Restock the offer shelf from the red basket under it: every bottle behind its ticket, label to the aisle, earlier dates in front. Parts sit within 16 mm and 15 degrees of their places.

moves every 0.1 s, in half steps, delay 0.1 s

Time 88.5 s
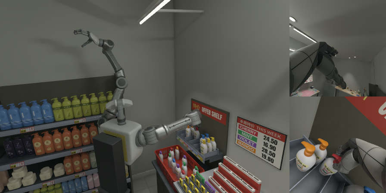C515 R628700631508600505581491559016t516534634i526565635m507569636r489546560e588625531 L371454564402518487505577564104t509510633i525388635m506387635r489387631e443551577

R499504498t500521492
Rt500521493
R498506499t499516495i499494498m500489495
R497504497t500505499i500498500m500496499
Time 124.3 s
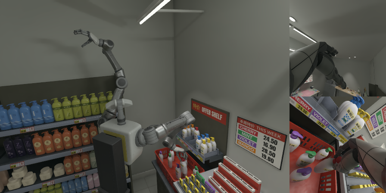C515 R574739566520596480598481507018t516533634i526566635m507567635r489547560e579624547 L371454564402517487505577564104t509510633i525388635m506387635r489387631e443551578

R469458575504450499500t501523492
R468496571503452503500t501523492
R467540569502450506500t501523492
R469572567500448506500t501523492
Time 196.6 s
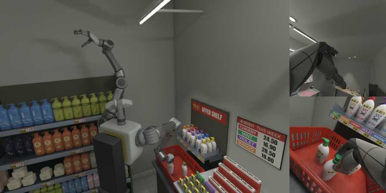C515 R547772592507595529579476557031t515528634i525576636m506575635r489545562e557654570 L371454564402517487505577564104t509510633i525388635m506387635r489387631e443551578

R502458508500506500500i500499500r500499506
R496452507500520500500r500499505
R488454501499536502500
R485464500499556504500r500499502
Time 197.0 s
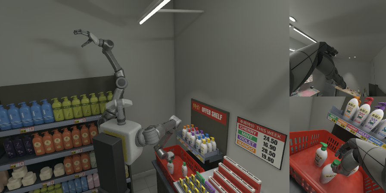C515 R547764593510595529584477549035t514525634i525576635m507577635r489544570e558647570 L371454564402517487505577564104t509510633i525388635m506387635r489387631e443551578

R485478498499574504500
R487488497500584506500r500500501
R489494499500588506500
R496498501500588506500
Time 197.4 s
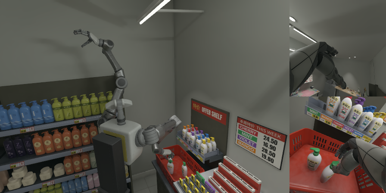C515 R545760592519596521598480499035t514525634i525576635m507577635r489543571e558651570 L371454564402518487505577564104t509510633i525388635m506387635r489387631e443551578

R499500502502588506500
R499500502504588505500
R501502502504584505500
R501502502503576503500
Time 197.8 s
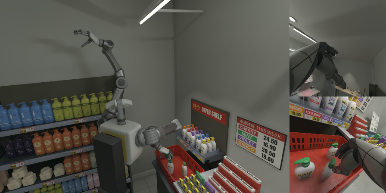C515 R545760593525597507579484440035t514525634i525576635m507577635r489544572e559660567 L371454564402518487505577564104t509510633i525388635m506387635r489387631e443551578

R502502501503566503500
R501502502502550501500
R502502499502536501500
R500500500502522501500
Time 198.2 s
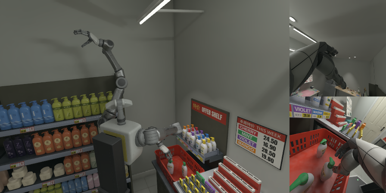C515 R545760593524597498546486412035t514525634i525576635m507577635r489544572e559665565 L371454564402518487505577564104t509510633i525388635m506387635r489387631e443551577

R499500498502512499500
hold
hold
R500498500
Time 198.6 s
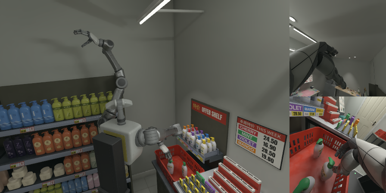C515 R545761593524597497539487409035t514525634i525576635m507577635r489544572e560666564 L371454564402518487505577564104t509510633i525388635m506387635r489387631e443551577

hold
R500498500500504500500
R502500499502516501500
R502502499502530501500
R504506501502546501500
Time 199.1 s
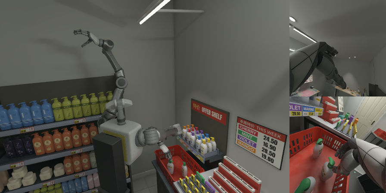C515 R545761593523597496532488406035t514525634i525576635m507577635r489544572e560667564 L371454564402518487505577564104t509510633i525388635m506387635r489387631e443551578

R507510502504556501500
R509514502504556499500
R506520500504548499500
R504530501502534499500
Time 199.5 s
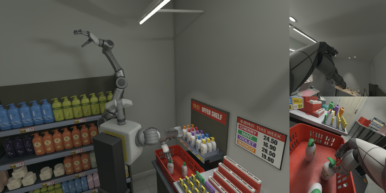C515 R547764594521597489494490401035t514525634i525576635m507577635r489544572e560673561 L371454564402517487505577564104t509510633i525388635m506387635r489387631e443551578

R506536498502520499500t500502500i500498500m500498500
R503532497502510499500t501505500i500494500m500495500
R501526496t501508500i500491500m500492500
R501516498t502510500m500490500
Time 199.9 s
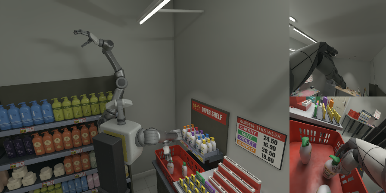C515 R548771594519597487480491402028t515528634i525572635m507573635r489544572e558679560 L371454564402518487505577564104t509510633i525388635m506387635r489387631e443551577

R501510498t500503500i500495500m500495500
Rt500499500i500498500m499500500
Rt501509497i499494498m500497498r500500498
Rt502519494i499491497m500493497r500500497
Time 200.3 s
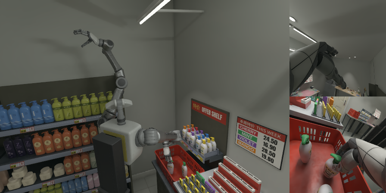C515 R548773593519597487481491402021t515531634i526568636m506569635r489544571e557679560 L370454564402518487505577564104t509510633i525388635m506387635r489387631e443551578

R499494498t502524492i498488496m500490496r500500497
R499482498t502522493r500500497
R500470500t502522493i498487496m499489496r500500497
R500470500500498500500t502522492r500500497
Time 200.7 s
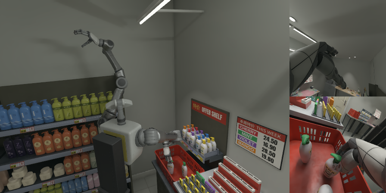C515 R548771594519597487481491402018t516533634i525567635m507568635r489544568e559678560 L371454564402517487505577564104t509510633i525388635m506387635r489387631e443551577

R498476501t502522492r500500497
Rt502523492i498488496r500501497
Rt502523492r500501497
Rt502523492r500501497
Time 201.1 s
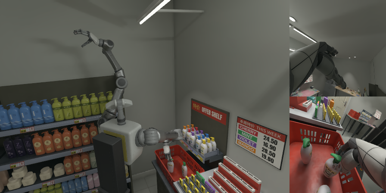C515 R548768594519597488482491402018t516533634i526567636m506567635r489544564e560676560 L371454564402517487505577564104t509510633i525388635m506387635r489387631e443551577

R499496498t502523492
Rt502523492r500501498
Rt502523492
R499496498t502523492r500502499
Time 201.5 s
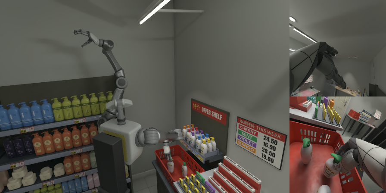C515 R548768594519597488482491402018t516533634i526567636m506567635r489546561e560676560 L371454564402517487505577564104t509510633i525388635m506387635r489387631e443551577

Rt502523492
Rt502523492
Rt501523492
Rt501523492
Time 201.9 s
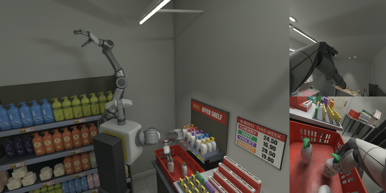C515 R549768594519597488482491402018t516533634i526567636m506567635r489547560e560676560 L371454564402517487505577564104t509510633i525388635m506387635r489387631e443551577

Rt501523492
R502482501500494500500t501523492
R508462506500488500500t501523492
R517434518500476500500t501523492
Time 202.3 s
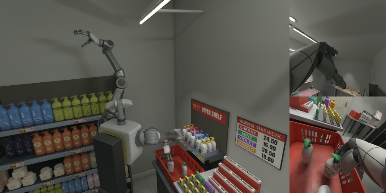C515 R550765595520597488486491401018t516533634i526567636m506567635r489547560e561673560 L371454564402517487505577564104t509510633i525388635m506387635r489387631e443551577

R525414530499462498500t501523492
R530400541499452498500t501523492
R535394551499446498500t501523492
R534394557500444500500t501523492
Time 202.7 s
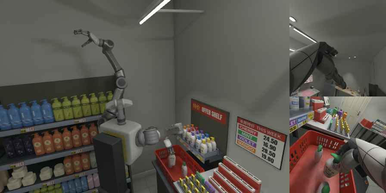C515 R556746603523597496518491402018t516533634i526567636m506567635r489547560e563658564 L371454564402517487505577564104t509510633i525388635m506387635r489387631e443551577

R534398561502442499500t501523492
R533402566504444499500t501522492
R532402570504444501500t501523492
R534404571505442503500t501523492
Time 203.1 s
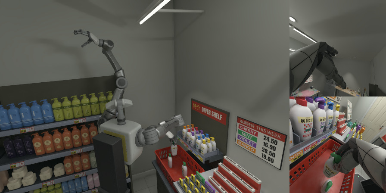C515 R564726618521597507556494417018t516533634i526567636m506567635r489547560e564640566 L371454564402517487505577564104t509510633i525388635m506387635r489387631e443551577

R535406573505442503500t501523492
R537410573505442503500t501522492
R537410575504442505500t501522492
R542414578504442505500t501523492
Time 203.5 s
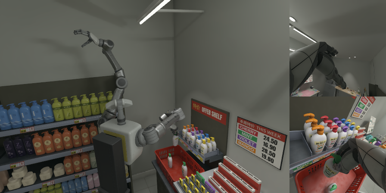C515 R571707634513598516585497447018t516533634i526567636m506567635r489547560e565625564 L371454564402517487505577564104t509510633i525388635m506387635r489387631e443551577

R547418578503440503500t501522492
R555426578502440501500t501522492
R562434580502438501500t501522492
R573448577504436499500t501522492
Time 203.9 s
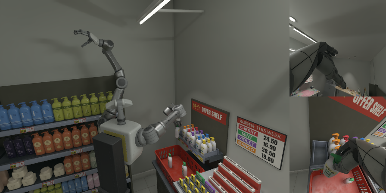C515 R582692651502598519599500488018t516533634i526567636m506567635r489547560e567619561 L371454564402517487505577564104t509510633i525388635m506387635r489387631e443551577

R582464573503436497500t501522492
R590484562503438495500t500522492
R597500552504440493500t500522492
R591516537506446492500t500522492
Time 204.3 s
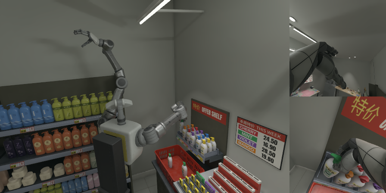C515 R600688665496598518594497533018t516533634i526567636m506567635r489547560e569625560 L371454564402517487505577564104t509510633i525388635m506387635r489387631e443551577

R579526524508454492500t500522492i498487495
R560534513509466493500t500522492
R543538505507478496500t500522492
R523538500506486498500t500523492i498488496
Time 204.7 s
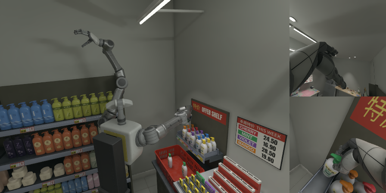C515 R614695669495598520582492557018t516533634i526567635m506567635r489547560e570637561 L371454564402517487505577564104t509510633i525388635m506387635r489387631e443550577

R510534497t500523492m500490496
R501524498t500523492
R497512497t500523492
R495504495t500523492
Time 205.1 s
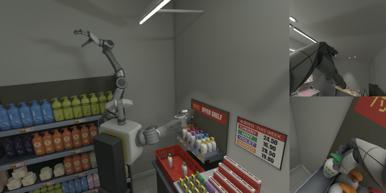C515 R616701669495598521580492559018t516533634i526567635m507567635r489547560e569642561 L371454564402517487505577564104t509510633i525388635m506387635r489387631e443550577

Rt500523492
Rt500523492i497488496
Rt500523492
R495500497t500520493i498489496m500491496
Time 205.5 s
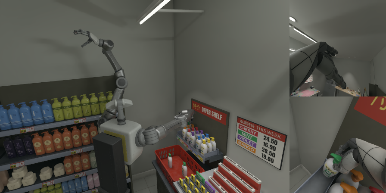C515 R616701669495597522580491559018t516533634i525567635m507567635r489547560e569643561 L371454564402517487505577564104t509510633i525388635m506387635r489387631e443551577

Rt500509497i500495498m500496498
R495498497t500499500i501500500m500500501
R496496495m500501500
Ri500501500
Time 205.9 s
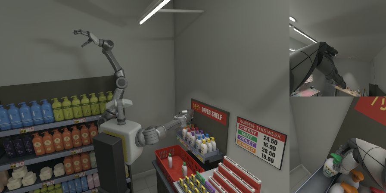C515 R616701669495597522580491559021t515531634i527568635m507568636r489547560e569643561 L371454564402517487505577564104t509510633i525388635m506387635r489387631e443551577

Rt500500499m500501500
Rt500499500i499502500m500502500
R495496497t499495500i499507500m500506500r500499502
R495494497t499493501i499509500m500507500r500498505
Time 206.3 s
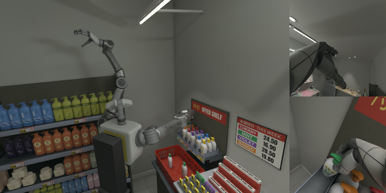C515 R616701669495597522580491559025t515530634i526571636m507571635r489547560e569643561 L371454564402517487505577564104t509510633i525388635m506387635r489387631e443551577

R498482501t499496501i499508500r500499506
R502464508t500498500i500503500m500502500r500499506
R501450512i500499500r500499505
R497444513r500498504
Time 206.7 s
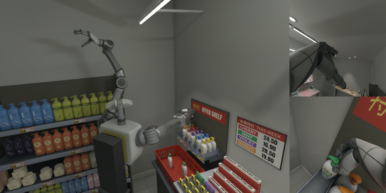C515 R617695671494597522580492559036t514525634i525578635m507576635r489545568e565641565 L371454564402517487505577564104t509510633i525388635m506387635r489387631e443551577

R483450507501504498500r500499503
R460470490501506496500r500499502
R434490471500512494500
R411510454499516496500
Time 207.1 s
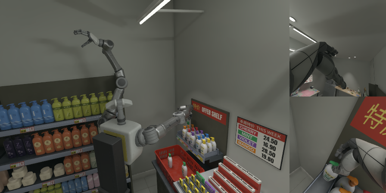C515 R610689671498597522583489555035t514525634i525577635m507576635r489543571e570632560 L371454564402517487505577564104t509510633i525388635m506387635r489387631e443551577

R396526446499520496500
R388540442496524495500
R390554439497526497500
R396566440498524499500
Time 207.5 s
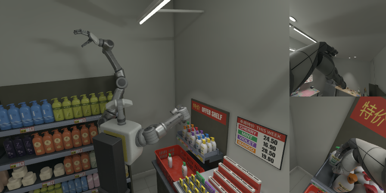C515 R589697659505597523590486541035t514525634i525577635m507576635r489543571e573622555 L371454564402517487505577564104t509510633i525388635m506387635r489387631e443551577

R410578436496524499500
R419586433496524501500
R427592431499524502500
R433598431499524502500
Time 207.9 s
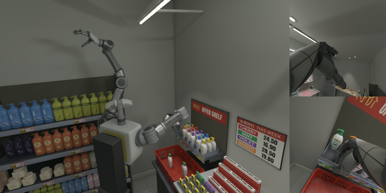C515 R572715646509597521596486525035t514525634i525577635m507576635r489543571e571626558 L371454564402517487505577564104t509510633i525388635m506387635r489387631e443551577

R440600432499524502500
R444604432499522502500
R448606431499522504500
R452606432501522504500
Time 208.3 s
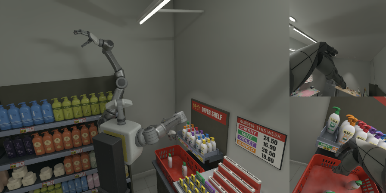C515 R561736632510597520599488509035t514525634i525576635m507576635r489543571e568638562 L371454564402518487505577564104t509510633i525388635m506387635r489387631e443551577

R458598439501520504500
R465586449501516502500
R472568460501514502500
R479550470501510502500
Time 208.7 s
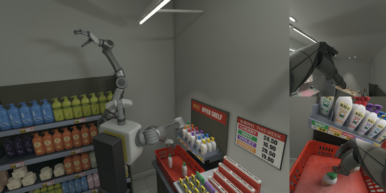C515 R553755622511598520599490496035t514525634i525576635m507576635r489543571e564652564 L371454564402518487505577564104t509510633i525388635m506387635r489387631e443551577

R488532480
R490522488500502500500
R494510493
R497502497500502500500
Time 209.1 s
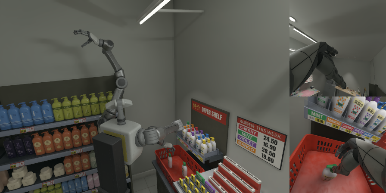C515 R552760619511597520599490493035t514525634i525576635m507576635r489543571e563657564 L371454564402518487505577564104t509510633i525388635m506387635r489387631e443551577

hold
R499498498
hold
R496508495
R493526490502502501500
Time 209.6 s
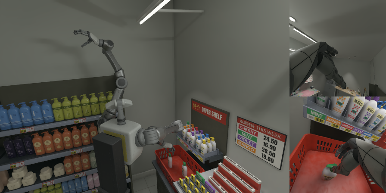C515 R551761619511598519599490493035t514525634i525576635m507576635r489543571e563657564 L371454564402517487505577564104t509510633i525388635m506387635r489387631e443551578

R492538488502504501500
R493542491500504500500m500499500
R497536497t500503500i500496500m500496500
R499530498t501506500i500493500m500493500
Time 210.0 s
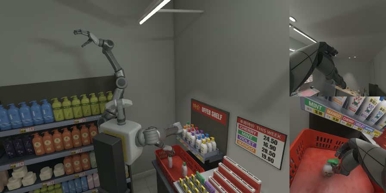C515 R550769617511598519599491490034t514526634i525576635m507575635r489543571e560664564 L371454564402518487505577564104t509510633i525388635m506387635r489387631e443551577

R500520500t501509500i500490500m500490500
R500514500t501509501i500495500m500495500
R500506500t500498500i500495500m500495500
Rt500504498i500497499m500497498
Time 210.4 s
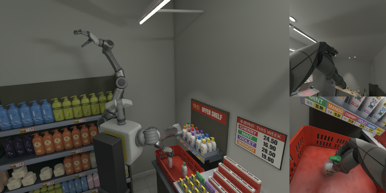C515 R550773618511597519599491490021t515531635i526568636m507568636r489543571e559666565 L370454564402518487505577564104t509510633i525388635m506387635r489387631e443551577

Rt501514495i499493498m500493497r500500497
Rt502524492i498491496m499491495
R499490498t502524492i498490496m499490496r500500497
R499476498t502524492i498489496m499489495r500500497
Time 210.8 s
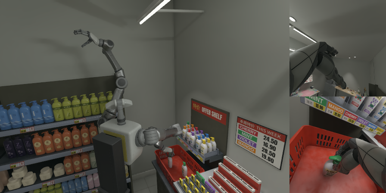C515 R550773617511598519599491491018t516532634i525567635m506566635r489543568e559666565 L371454564402517487505577564104t509510633i525388635m506387635r489387631e443551578

R500470500t502523493m500489496r500500497
R500474500t502523493r500500497
R499482498t502523493r500501497
Rt502523492r500501497
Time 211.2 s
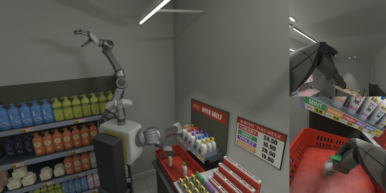C515 R551768618511597520599491490018t516533634i525567635m507566635r489544565e561663564 L371454564402517487505577564104t509510633i525388635m506387635r489387631e443551577

R498494499t502523492r500501497
Rt502523492
Rt502523492r500501498
R501482504t501523492
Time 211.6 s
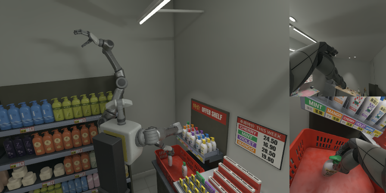C515 R551768618511597519599491490018t516533634i525567635m507566635r489545561e561663565 L371454564402517487505577564104t509510633i525388635m506387635r489387631e443551577

R507462509t501523492r500502499
R516432520501498502500t501523492
R526406534499498504500t501523492
R534386547499496504500t501523492
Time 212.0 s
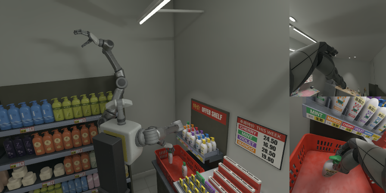C515 R554756622509598519599492491018t516533634i525567635m507566635r489547560e564653564 L371454564402517487505577564104t509510633i525388635m506387635r489387631e443551577

R537378552499496504500t501523492
R538378554500496506500t501523492
R538378556500494506500t501523492
R541378557499494504500t501523492
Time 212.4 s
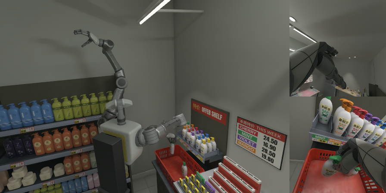C515 R562731634505598519600496495018t516533634i525567635m507566635r489547560e569637561 L371454564402517487505577564104t509510633i525388635m506387635r489387631e443551577

R543378557499496504500t501523492
R545380556499496504500t501523492
R545382556501494504500t501523492
R554386560501494502500t501523492
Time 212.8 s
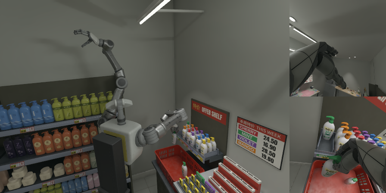C515 R571707646501598518600499499018t516533634i525567635m507566635r489547560e569625560 L371454564402517487505577564104t509510633i525388635m506387635r489387631e443551577

R561394562500494500500t501523492
R570418559501494498500t501523492i499489497
R579446555502494493500t501523492
R585480545504494491500t501523492
